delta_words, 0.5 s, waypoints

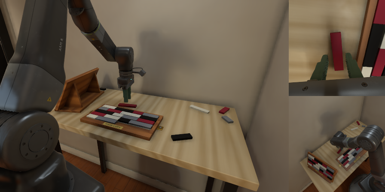R -90 295 709, 0 100 1, -23 1 -97, 35. Base. Camera 342, 0 37 93, 100 0 0

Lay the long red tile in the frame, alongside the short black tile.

R left 2 down 27 near 1 tipaway 0 B500500500
